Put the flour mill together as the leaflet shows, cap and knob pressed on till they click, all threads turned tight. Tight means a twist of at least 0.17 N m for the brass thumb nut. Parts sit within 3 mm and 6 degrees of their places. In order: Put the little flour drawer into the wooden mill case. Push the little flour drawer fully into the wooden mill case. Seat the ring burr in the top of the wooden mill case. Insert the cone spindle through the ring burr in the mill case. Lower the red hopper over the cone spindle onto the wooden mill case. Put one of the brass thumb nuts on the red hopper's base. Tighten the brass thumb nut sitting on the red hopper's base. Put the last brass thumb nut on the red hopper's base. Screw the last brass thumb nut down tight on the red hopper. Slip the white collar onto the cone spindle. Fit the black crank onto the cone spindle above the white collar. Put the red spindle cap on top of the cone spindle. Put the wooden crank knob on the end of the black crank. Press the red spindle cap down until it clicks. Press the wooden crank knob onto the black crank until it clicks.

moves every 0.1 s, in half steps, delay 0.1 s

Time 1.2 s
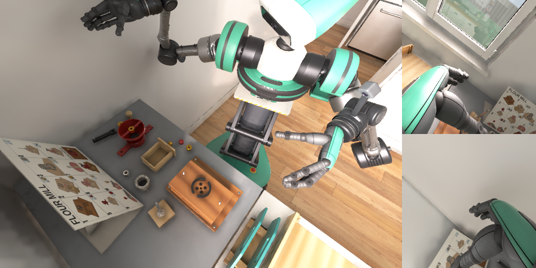C556 R430577394459527413409497542096t515488623i521606624m504606625r487607622l472604602e467641463 L553598302407535505504497600096t515512623i521394624m504394625r487393622l472396602e655645333

hold
Re499504490
Re497512474
R500498502e496516462
Re496518458
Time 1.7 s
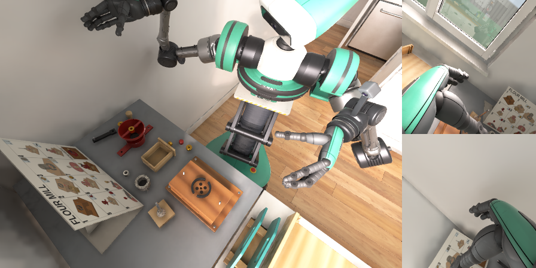C556 R430577394459528413409497542096t515488623i521606624m504606625r487607622l472604602e467643461 L553598302407535505504497600096t515512623i521394624m504394625r487393622l472396602e656645333

Re497518454
Re500516456
hold
hold
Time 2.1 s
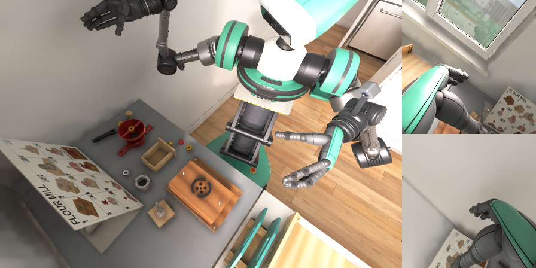C556 R430577394459528413409497542096t515488623i521606624m504606625r487607622l472604602e466646451 L553598302407535505504497600096t515512623i521394624m504394625r487393622l472396602e656645333

hold
hold
R500496500e500500492 L500494502
R502484502e501494480 L502484502e514474501
R502470504498500500500e505482476 L502470502e524450505
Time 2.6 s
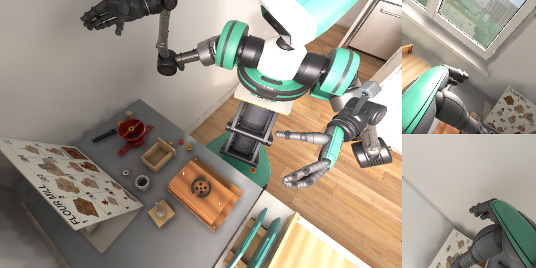C556 R430577394459528413409497542096t515488623i521606624m504606625r487607622l472604602e466646450 L553598302407535505504497600096t515512623i521394624m504394625r487393622l472396602e656645333

R502458506e507470476 L504456504498500500500e527436511
R502450506e507460476 L502448504e521432511
R500442504e505450476 L502444502e514430507
R500450500e507454480 L500450500e511438509
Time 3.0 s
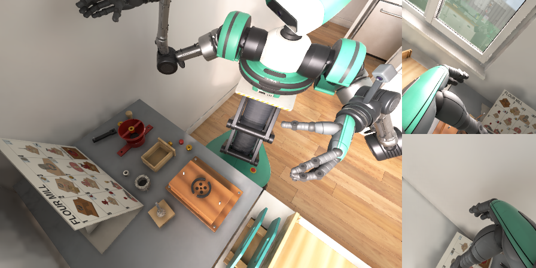C556 R431567395459527413409498542096t515488623i521606624m504606625r487607622l472604602e467640445 L553587303406535505504498600096t515512623i521394624m504394625r487393622l472396602e660632334

R500458498e511462483 L500458498e511446511
R500458498e511462485 L500458498e511446511
R500456498e511462485 L500458500e509446510
R500454500e511460483 L500456500e509446510
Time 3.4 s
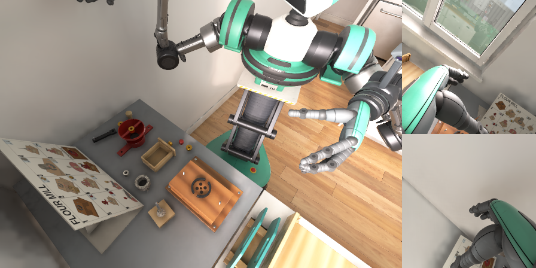C556 R430557395459527413409498542096t515488623i521606624m504606625r487607622l472604602e469630441 L553577303407535505504498600096t515512623i521394624m504394625r487393622l472396602e662619336

R498456500e511460481 L500456498e506446508
R498460498e511462483 L500458498e506450508
R500462496e511464481 L500464500e506452508
R500462498e513466479 L500464500e506454508
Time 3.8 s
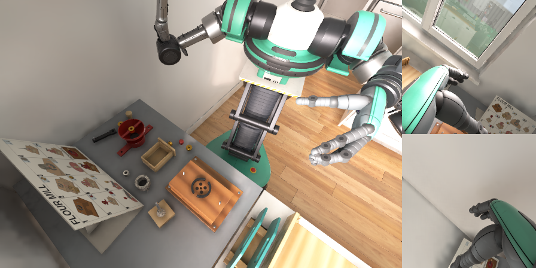C556 R430548394459527413409498542096t515488623i521606624m504606625r487607622l472604602e471621437 L553568303407535505504497600096t515512623i521394624m504394625r487393622l472396602e663607338

R500460500e515464475 L500462498e504452506
R500464500e517466473 L500466498502500500500e506452508
R500474498e523476473 L500474498e511456509
R498486498e520488471 Le508474506
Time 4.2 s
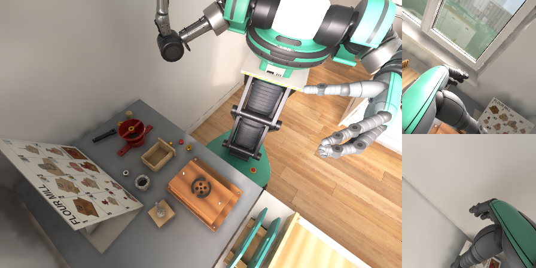C556 R430540394459527413409498542096t515488623i521606624m504606625r487607622l472604602e474613432 L553560302407535505504497600096t515512623i521394624m504394625r487393622l472396602e665597339

Re511496477
R500502498
hold
hold
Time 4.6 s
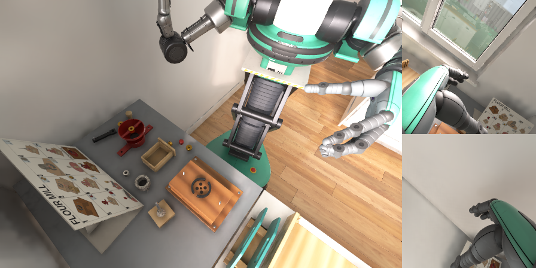C556 R430539394459527413409498542096t515488623i521606624m504606625r487607622l472604602e477612428 L553560302407535505504496600096t515512623i521394624m504394625r487393622l472396602e666594340

hold
B503502495
B510507484
B520512470
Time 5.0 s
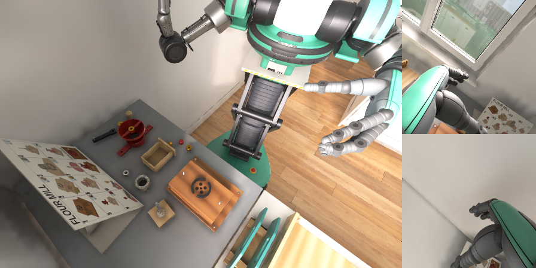C556 R430539395458527413410498543096t515488623i521606624m504606625r487607622l472604602e477612428 L552560303407535506506497600096t515512623i521394624m504394625r487393622l472396602e665594340

B528517458
B533519452
B533519452
B528516458
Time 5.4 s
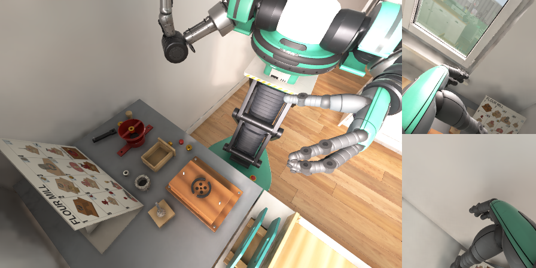C556 R428539400448527419416497554096t515488623i521606624m504606625r487607622l472604602e478612428 L537560293408535518518496598096t515512623i521394624m504394625r487393622l472396602e656594319

B520512469
B510506484
hold
hold
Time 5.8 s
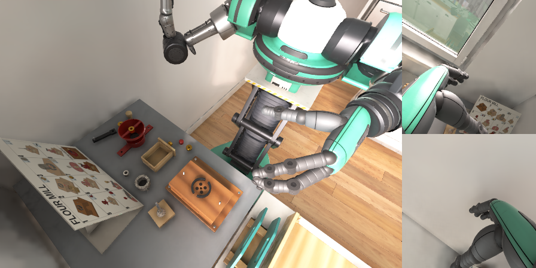C556 R426539403442527424420497560096t515488623i521606624m504606625r487607622l472604602e479612428 L527560288410535525526496597096t515512623i521394624m504394625r487393622l472396602e646594303

hold
hold
hold
hold
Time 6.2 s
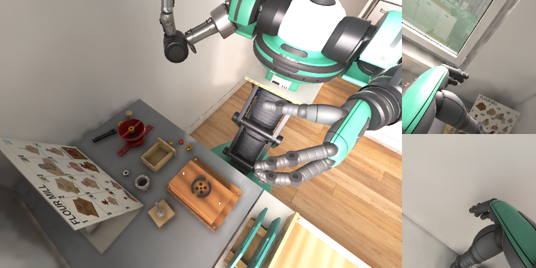C556 R427539405442527423420498560096t515488623i521606624m504606625r487607622l472604602e479612428 L528560290410535525525497597096t515512623i521394624m504394625r487393622l472396602e646594303

L500498500
hold
hold
hold
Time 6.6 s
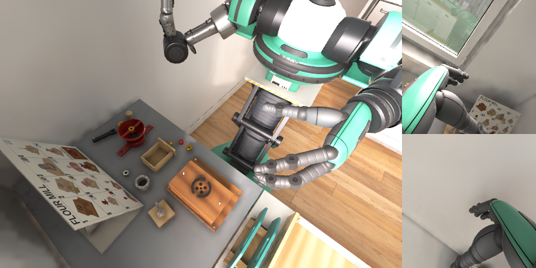C556 R427539405442527423420498560096t515488623i521606624m504606625r487607622l472604602e479612428 L528560289410535525525497597096t515512623i521394624m504394625r487393622l472396602e646594303

Rm500497500
Ri498500500m500480498r500487501l500497502
Ri496500500m500453483r500460494l502476507
Ri495500500m502445459r502440468l506444494
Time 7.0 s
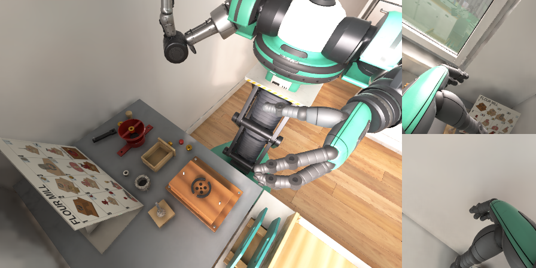C556 R427539404442527423420498560096t515488623i520606624m504592624r487598622l472602604e479612428 L528560289410535525525497597096t515512623i521394624m504394625r487393622l472396602e646594303

Rm503462455r503451451l507440465
Ri498500500m502486469r503477455l504464454
Rl501493468
Rm500500496r500500492l500501486
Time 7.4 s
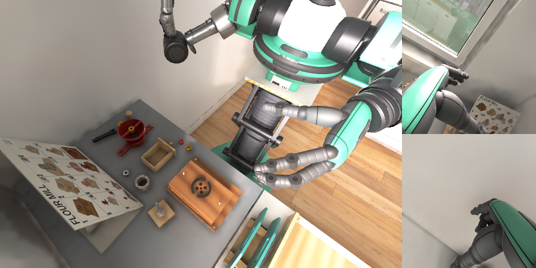C556 R427539405442527423420498560071t515488623i516605624m506544577r490540571l478537568e479612428 L528560289410535525525497597096t515512623i521394624m504394625r487393622l472396602e646594303

R500500500t500501500i500499500r500501497l501501495
R502512498502496500500t500506502i500493502
R504528496508492502500t500511501i500488501r500500499
R506552492514484501500t500515501i500485501
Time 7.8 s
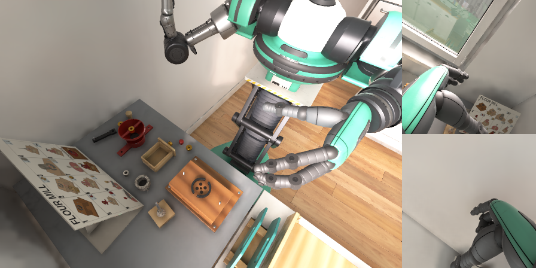C556 R427541404443528423419497558066t515491624i515601625m506544575r490541566l479539560e480613428 L528560289410535525525497597096t515512623i521394624m504394625r487393622l472396602e646594303

R509576489518478501500i500489500
R511590487522474503500t500510500i500489500
R511596485524472503500t500511500i500488500
R511598483524472501500t500512500i500489500
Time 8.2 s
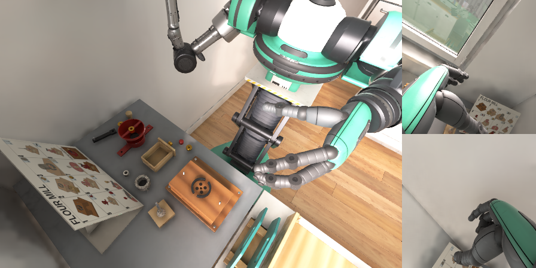C556 R429558402456538419411488543042t515507625i515584626m506544575r490540566l479539560e488625429 L528560289410535525525497597096t515512623i521394624m504394625r487393622l472396602e646594303

R511598483524472501500t500510500i500488500
R513596483524470503500t500509500i500495500e562548527
R513594481524470503500t500508500i500495500e560542531
R515594479524472503500t500505499i500491498m500500499r500500499l500500499
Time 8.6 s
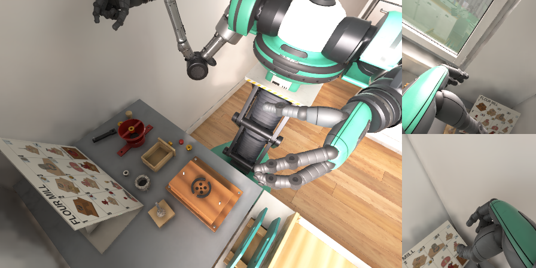C556 R433579398473552419404480520023t515520625i516572626m506544574r490540566l479539560e502637433 L528560289410535525525497597096t515512623i521394624m504394625r487393622l472396602e646594303

R517594475524472503500t500500499i500499500m500499500r499500500
R521592473524472501500t500504499i500497499m500499500
R522592471524472501500t501517496i502485496m500500498r500500498l500500498
R524590467524470503500t500501500i500501500m500501500r501500500l500500501
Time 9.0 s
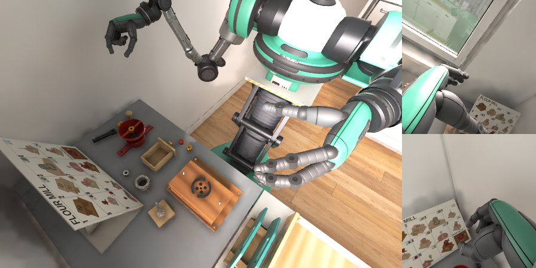C556 R437600393488566426403477496015t515525624i516567625m506543574r490540566l479539559e513643439 L528560289410535525525497597096t515512623i521394624m504394625r487393622l472396602e646594303

R524588465524470503500l500500501
R526588464524472503500t499492502i498510502r500500501
R530588462522472501500
R532586458522472501500
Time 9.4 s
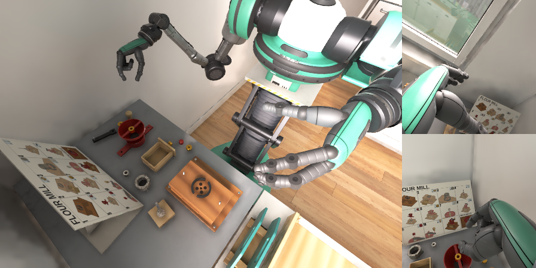C556 R444620386501578437407478471016t515525624i515569625m506544574r490540566l479539560e522646445 L528560289410535525525497597096t515512623i521394624m504394625r487393622l472396602e646594303

R534584456524472503500
R536584456524472503500
R536584456524472503500 L500500500
R535584454522470503500
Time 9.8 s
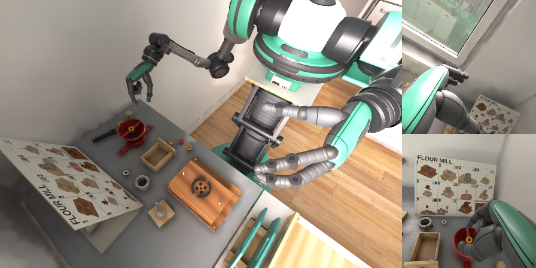C556 R452639377512588454416484449017t515524624i515569625m506544574r490540566l478539560e526647450 L528560289410535525525497597096t515512623i521394624m504394625r487393622l472396602e646594303

R535584454524470503500
R535584454524472503500
R535582454522472503500e493502490
R534580460520476501500
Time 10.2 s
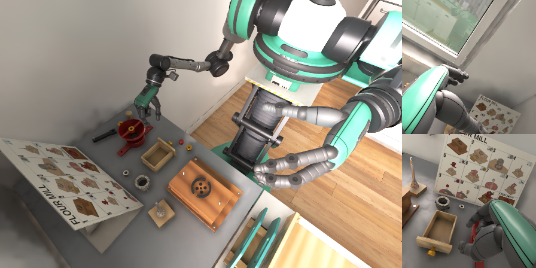C556 R460658368518595473430494429017t515524624i515569625m506544574r490540566l478539560e525646451 L528560289410535525525497597096t515512623i521394624m504394625r487393622l472396602e646594303

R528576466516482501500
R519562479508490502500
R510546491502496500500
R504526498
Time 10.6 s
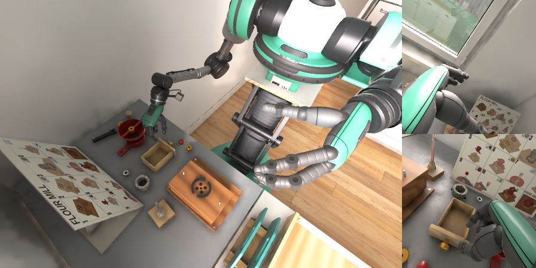C556 R465673363520597485438500421017t515524624i515569625m506544574r490540566l478539560e525647449 L528560289410535525525497597096t515512623i521394624m504394625r487393622l472396602e646594303

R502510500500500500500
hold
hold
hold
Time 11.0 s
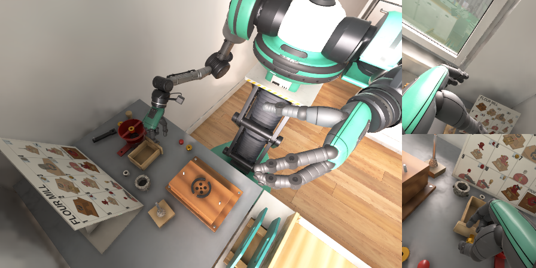C556 R466676362520597485439500421017t515524624i515569625m506544574r490540566l478539560e526647449 L528560289410535525525497597096t515512623i521394624m504394625r487393622l472396602e646594303

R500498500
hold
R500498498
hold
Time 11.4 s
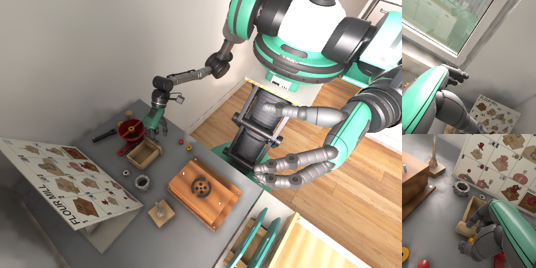C556 R466675362520597485439500421017t515524624i515569625m506544574r490540566l478539560e526647449 L528560289410535525525497597096t515512623i521394624m504394625r487393622l472396602e646594303

R500498500
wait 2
R486500493506498508500
R471502486513496515500
R465502482517496519500
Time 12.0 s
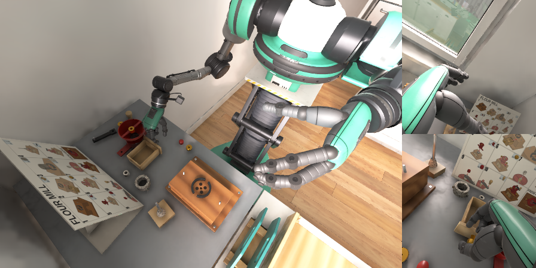C556 R465675362518597487439501421017t515524624i515569625m506544574r490540566l478539560e525647449 L528560289410535525525497597096t515512623i521394624m504394625r487393622l472396602e646594303

R467502482515498517500
R479500489509498512500
hold
hold
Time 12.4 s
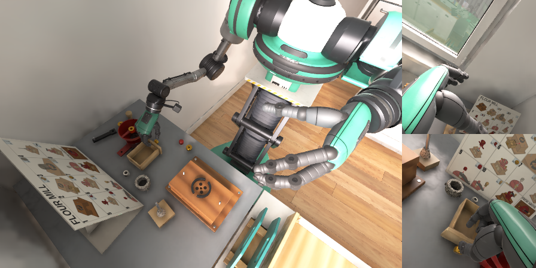C556 R458676359507600497441502419017t515524624i515569625m506544574r490540566l478539560e519645445 L527560289410535525525497597096t515512623i521394624m504394625r487393622l472396602e646594303

hold
hold
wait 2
R502502500
hold
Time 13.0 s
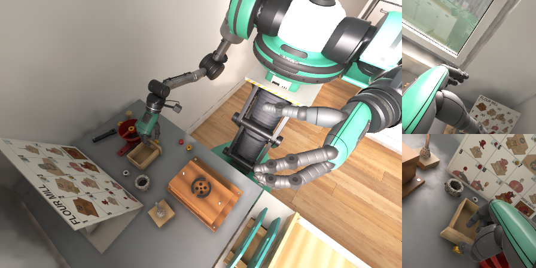C556 R458676359506600497441501419017t515524624i515569625m506544574r490540566l478539560e519646445 L528560289410535525525497597096t515512623i521394624m504394625r487393622l472396602e646594303

hold
hold
R502508498
R502518496502500500500
R504526498
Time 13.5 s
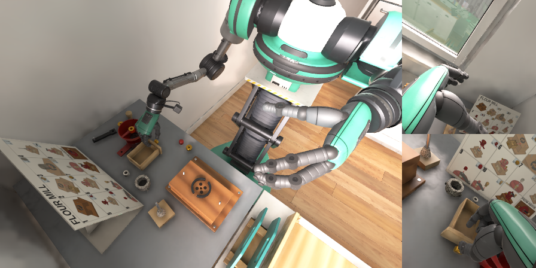C556 R458677359506600497441501419017t515524624i515569625m506544574r490540566l478539560e519646445 L528560289410535525525497597096t515512623i521394624m504394625r487393622l472396602e646594303

R504526498
R504524498
R502520498
R502510498
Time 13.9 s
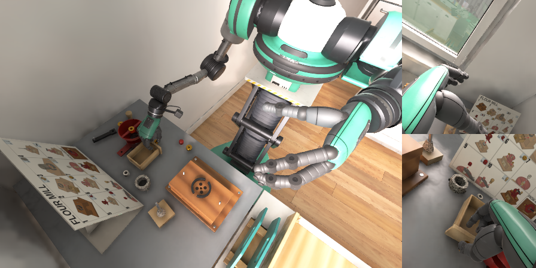C556 R459682358507600498441502419017t515524624i515569625m506544574r490540566l478539560e520646445 L528560289410535525525497597096t515512623i521394624m504394625r487393622l472396602e646594303

hold
hold
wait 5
Rt500505500i500496500
hold
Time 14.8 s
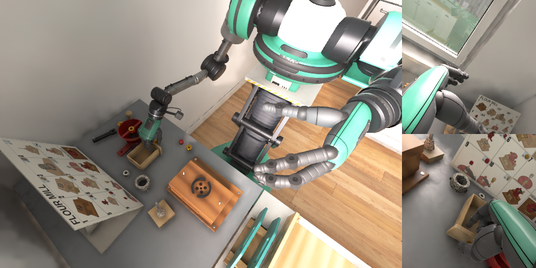C556 R459684358506600498441502419017t515524624i515569625m506544574r490540566l478539560e521646445 L528560289410535525525497597096t515512623i521394624m504394625r487393622l472396602e646594303

Rt500505500i500496500
Rt500504500i500496500
Rt500504500i500496500
Rt500504500i500496500
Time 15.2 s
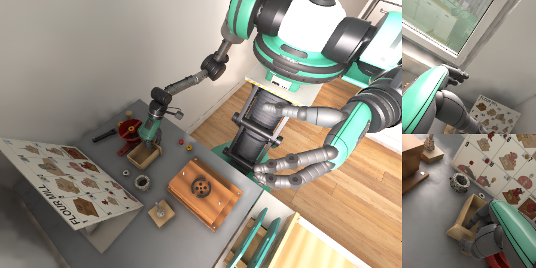C556 R459684358506600498441502419009t515530624i515565625m506544574r490540566l478539560e521646445 L528560289410535525525497597096t515512623i521394624m504394625r487393622l472396602e646594303

Rt500504500i501496500
Rt500504500i501496500
Rt500504500i499500500
Rt500505498i500494498l500500499
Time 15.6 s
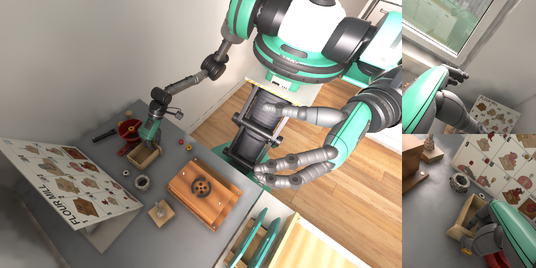C556 R459683358506600498441502419003t515534625i516561626m506544574r490540566l478539560e521646445 L528560289410535525525497597096t515512623i521394624m504394625r487393622l472396602e646594303

Rt502515494i503484494m500500497r500501498l500500497
Rt503524489i505474488r500500497l501500497
R500490502t503526489i505474488m500500497r500500497
R500474502m500500497r500500497l501501498
R508460504m500500497r500500497l501501498
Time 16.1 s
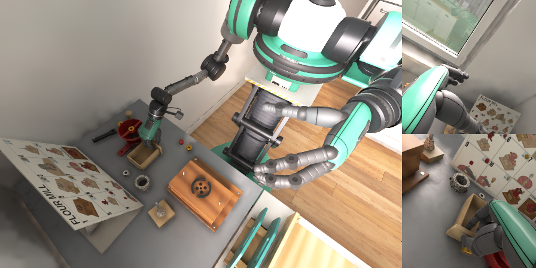C556 R459683358506600498441502419000t515536624i516559625m506544571r490540563l479539557e521646445 L528560289410535525525497597096t515512623i521394624m504394625r487393622l472396602e646594303

R523454509m500500497r500500497l500500498
R547460521500502500500m500500497r500500497l500500498
R572472532500504500500
R592482537500506500500m500500497r500501497l500501498
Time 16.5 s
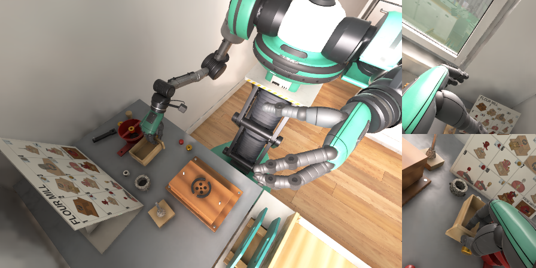C556 R464675360506600497440502420000t515536624i516559625m507544568r490540560l479540554e523646448 L527560289410535525525497597096t515512623i521394624m504394625r487393622l472396602e646594303

R600488532500506500500
R602492524500504498500m500500497l500501498e563496549
R603496516500504498500r499501499e549488551
R605498508502506498500e547488543
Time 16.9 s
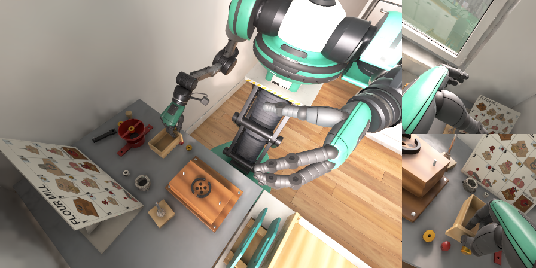C556 R484672367506600497437501422000t515536624i516559625m507545565r490541557l478541552e536647458 L528560289410535525525497597096t515512623i521394624m504394625r487393622l472396602e646594303

R604500500e532486538
R606502494500504500500m500501499r500502499e534488528
R604504490500506500500e527492521
R603504482500506498500e520498507
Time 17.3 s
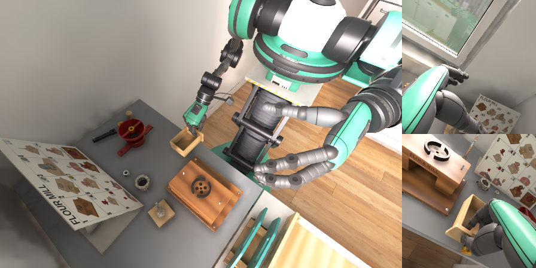C556 R507672368506600497435502424001t515536624i516559625m507545563r490542556l478541551e545644467 L528560289410535525525497597096t515512623i521394624m504394625r487393622l472396602e646594303

R601502474500504498500e508502494
R594502461500504498500e500512472
R585502445500506498500e485520447
R570500428500506498500e465526420
